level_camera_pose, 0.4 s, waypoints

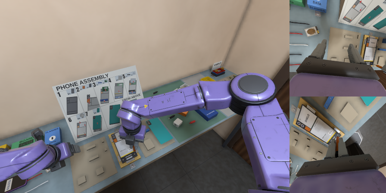R -46 555 308, 0 100 0, 98 0 -20, 11. L -309 541 261, -8 87 48, 89 -15 43, 70. Base. Camera 1450, 0 66 75, 100 0 0
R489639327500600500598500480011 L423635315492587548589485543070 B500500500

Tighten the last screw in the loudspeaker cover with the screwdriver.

R488639327500600500568500573000
